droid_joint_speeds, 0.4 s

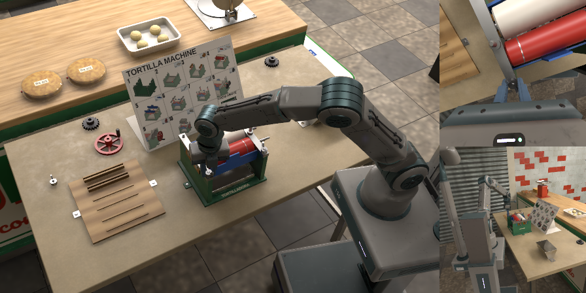R joints -4 37 -29 95 21 54 56, 575 -158 979, 0 -1 -100, -100 -2 0, 20. Torso joints 545. Base. Camera 758 671 2103, -16 -63 -76, -98 20 4

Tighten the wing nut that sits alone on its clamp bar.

[0.00, 0.00, 0.00, 0.00, 0.00, 0.01, 0.02, 0.67, 0.000, 0.000, 0.000, 0.000]
